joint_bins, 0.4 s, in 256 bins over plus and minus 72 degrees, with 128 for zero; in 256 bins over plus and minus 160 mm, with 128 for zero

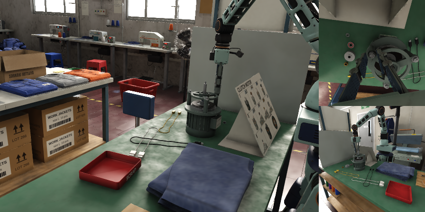R joints -12 34 -44 105 29 53 113, 471 -173 212, 0 1 -100, -37 93 1, 28. Torso joints 439. Base. Camera 64 1067 520, 48 -82 -31, -86 -51 5

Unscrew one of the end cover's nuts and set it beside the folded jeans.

122 132 118 128 136 131 167 0 128 128 128 128
